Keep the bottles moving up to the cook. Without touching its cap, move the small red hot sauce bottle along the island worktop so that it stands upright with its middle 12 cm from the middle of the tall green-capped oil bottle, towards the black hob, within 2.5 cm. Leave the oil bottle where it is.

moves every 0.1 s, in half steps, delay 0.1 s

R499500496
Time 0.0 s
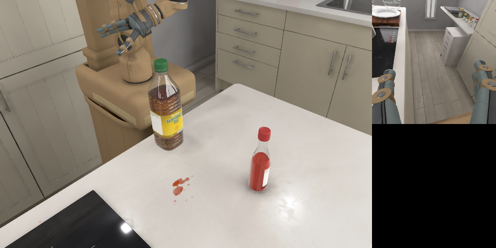C537 R442576457418532453447485583106t500437622i510562623m490562623e445533501

R512498485502496499500t500506500i500494500m500494500
R526492468501488497500t500512500i500489500m500489500
R545488448501480494500t500507502i500497501m500497501
R563486433502474492500t500512503i500491502m500491502
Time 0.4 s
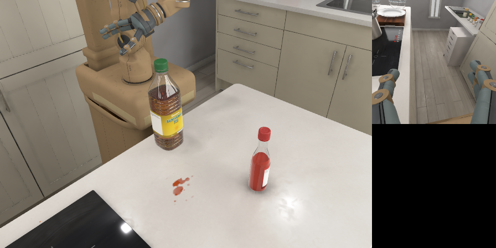C537 R446574452421534448442486580095t500445623i510555624m490555624e446533500

R577488424502472492500t500500499i500498499m500498499
R581490423502470492500i500499499m500499499
R583494427502468492500t500497497i500500498m500500498
R584500431503468491500t500501500i500499500m500499500
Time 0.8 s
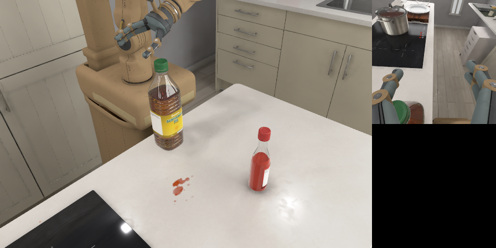C537 R463572437435539435426488566091t500447623i510552624m490552624e453533497

R588504433503468491500t500513502i500489501m500489501
R590510437503468491500t500501500i500499500m500499500
R592516443503468491500t500506500i500496500m500496500
R594522446506468491500t500495498i500504499m500504499
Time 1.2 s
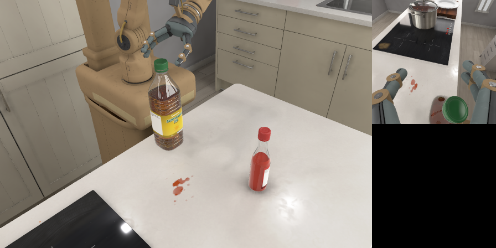C537 R482574423453545424413491549080t500452623i510547624m490547624e462535491

R593528449506468491500
R592536454506468491500
R591542460506468491500t500498500
R592546464507470493500
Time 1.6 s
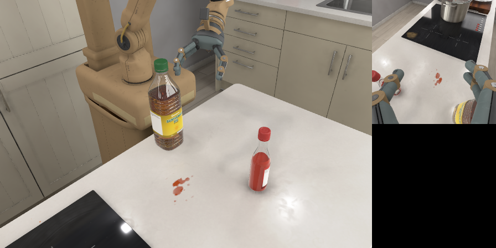C537 R503581412473551418404494528086t500449622i510550623m490550623e472540485

R591552470507470493500
R589560474507470493500
R582564478508472494500
R578564483508472494500
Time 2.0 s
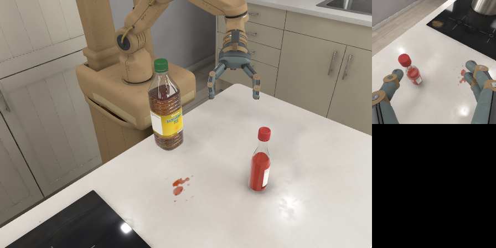C537 R523593406492556417400497508087t500448622i510550623m490550623e481548480

R565558490507476496500
R549546494505482497500
R531530496502488496500
hold
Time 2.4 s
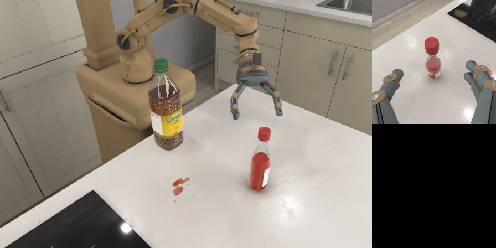C537 R536604404505559420400499494087t500448622i510550623m490550623e488557476

R502502499502498499500
hold
hold
hold
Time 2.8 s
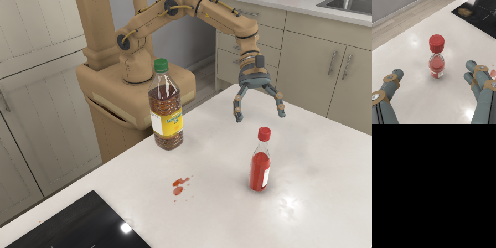C537 R537605404506560420400500492087t500448622i510550623m490550623e489558476

hold
hold
R498500497
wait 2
R498504497t500501500
R496526491503500501500t500508500i500494500m500494500
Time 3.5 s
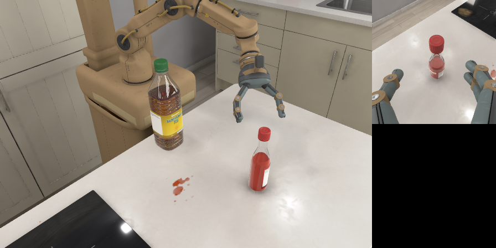C537 R537605404506560420400500492087t500448622i510550623m490550623e489558475

R496550483506500501500t500513500i500488500m500488500
R497566471504500499500t500511500i500488500m500488500
R498572458t500507500i500495500m500495500
R500562457502498499500t500504500i500496500m500496500
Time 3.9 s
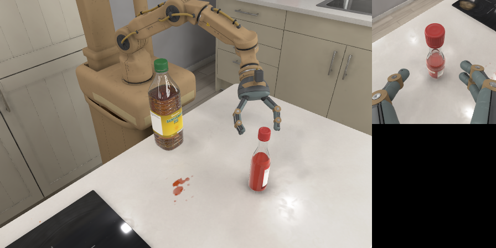C537 R536615401506562422400500492068t500459622i510541623m490541623e490563472

R500548461t500499500i500495500m500495500
R501532470500500500500t500495500i500498500m500498500
R501520480t500500499i500499500m500499500
Rt500506500i500495500m500495500
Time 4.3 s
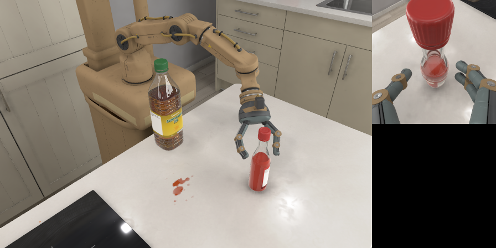C537 R537626392506562422400500492062t500460623i510537623m490537623e492575467

R499502496t500516499i500488499m500488499
Rt500501500i500499500m500499500
Rt500497500i500504500m500504500
hold
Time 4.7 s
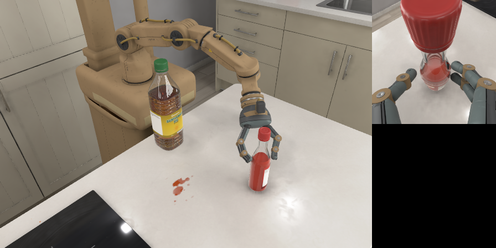C537 R537627391506562422400500492047t500469622i510530623m490530623e492577466

Rt500507500i500494500m500494500
Rt500512500i500488500m500488500
Rt500512500i500488500m500488500
Rt500502500i500498500m500498500
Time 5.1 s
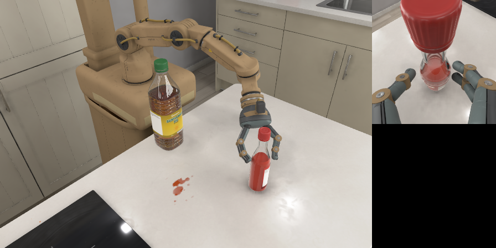C537 R537627391506562422400500492046t500469622i510530623m490530623e492577466

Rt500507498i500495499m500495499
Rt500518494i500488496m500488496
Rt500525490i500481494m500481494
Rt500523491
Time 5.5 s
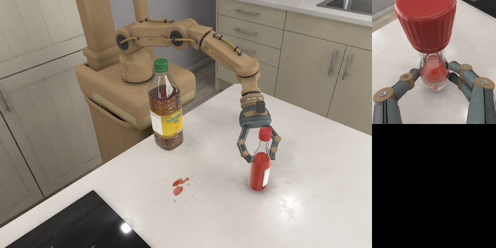C537 R537627391506562422400500492038t500473622i510527623m490526623e492577466

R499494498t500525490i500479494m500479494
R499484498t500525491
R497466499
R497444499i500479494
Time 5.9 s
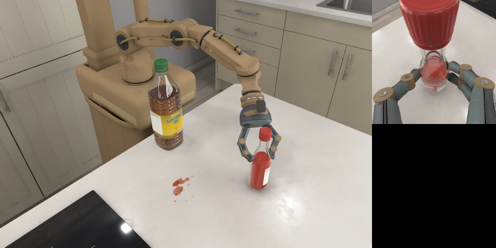C537 R537626391506562422400500492036t500475621i510526623m490525623e492576466

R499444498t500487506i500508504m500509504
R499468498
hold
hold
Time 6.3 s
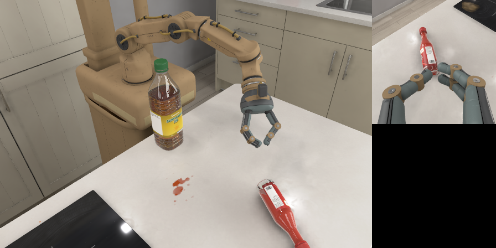C537 R537616391506562422400500492014t500486620i510515622m490515622e491572467

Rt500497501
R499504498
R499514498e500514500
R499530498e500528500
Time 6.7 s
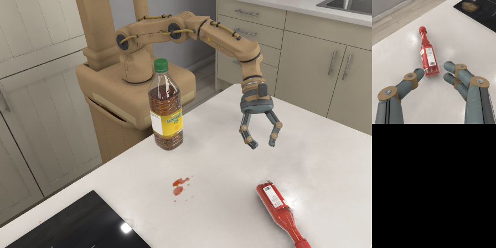C537 R537616391506562422400500492027t500479622i510520623m490520623e491572467

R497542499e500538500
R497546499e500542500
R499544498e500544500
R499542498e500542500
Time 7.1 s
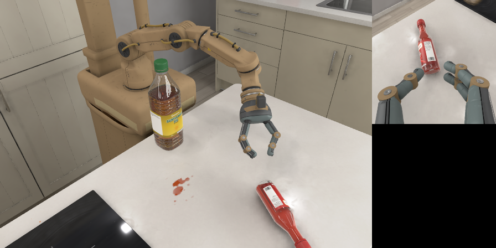C537 R537625391506562422400500492027t500479622i510520623m490520623e491580467

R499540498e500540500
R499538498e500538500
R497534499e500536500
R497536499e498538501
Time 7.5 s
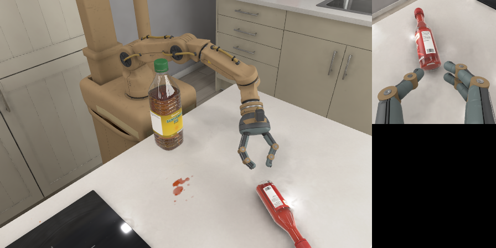C537 R537634391506562422400500492027t500479622i510520623m490520623e491589467

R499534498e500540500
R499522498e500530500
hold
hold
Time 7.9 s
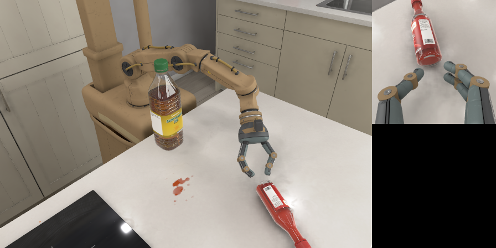C537 R537640391506562422400500492027t500478622i510520623m490520623e491597467

hold
R499502498
hold
R499502498t500496500i500504500m500504500
R499502498500498500500t500490500i500510500m500510500
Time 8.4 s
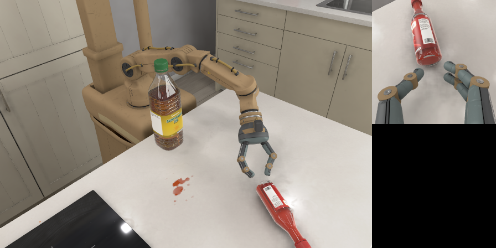C537 R537641391506562422400500492027t500479622i510520623m490520623e491597467

R499502496500496500500t500485500i500515500m500515500
R499504496499494498500t500486500i500514500m500514500
R499504496497494499500
R500504493497494499500
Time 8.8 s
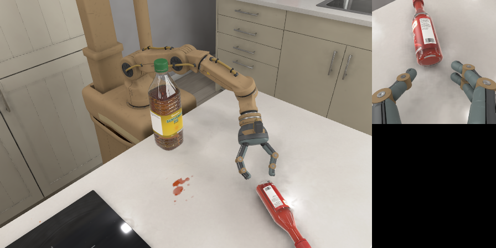C537 R537641391509562422401500489052t500466623i510533624m490533623e490596467

R500504493499494498500
R500504493499494498500
R500504493498494501500
R502504492497494499500
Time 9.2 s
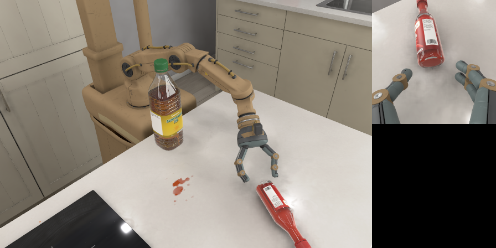C537 R537642390512561421401501485061t500461622i510537623m490537623e490595466

R504506488496492498500
R505506479494492499500
R507508471492492498500
R509506467491492497500
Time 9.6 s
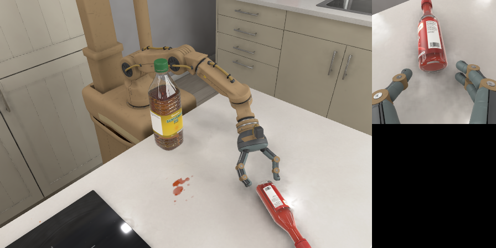C537 R539643387517558420402500480061t500461622i510537623m490537623e489597465

R509504470492494498500
R508504476492494498500
R507502481
hold
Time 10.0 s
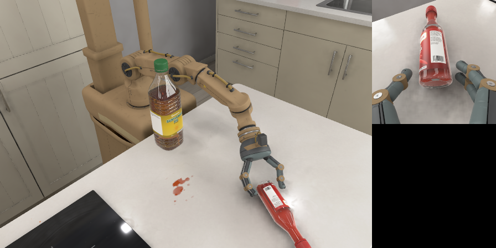C537 R541644381522553418403500475061t500461622i510537623m490537623e489604462

hold
hold
Rt500504500i500496500m500496500
Rt500510500i500490500m500490500
Rt500512500i500488500m500488500
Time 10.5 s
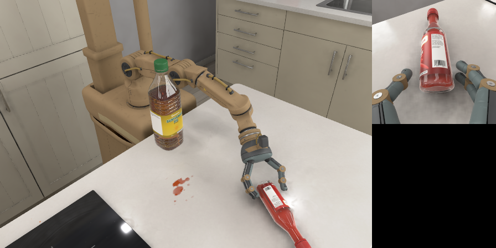C537 R541644380522552418403500474061t500462622i510537623m490537623e489606462

Rt500512500i500488500m500488500
Rt500500499i500500499m500499500
Rt500501499i500500499m500499499
Rt500506498i500497499m500496499
